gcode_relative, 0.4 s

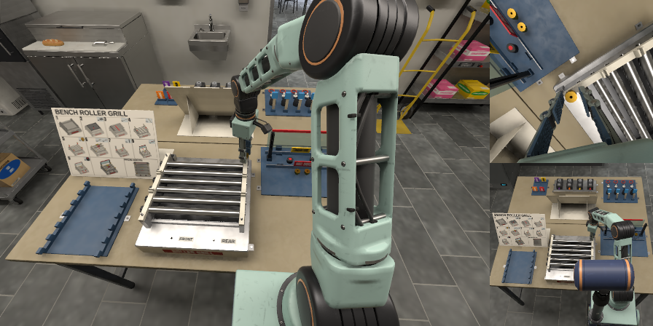R 513 164 158, 0 0 -100, -95 30 0, 38. Base. Head 3 50. Camera -3 139 715, 64 3 -76, 5 -100 0

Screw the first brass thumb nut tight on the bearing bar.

G91 G1 X0.7 Y0.0 Z0.4 A-0.1 B0.0 C51.3 S38.0
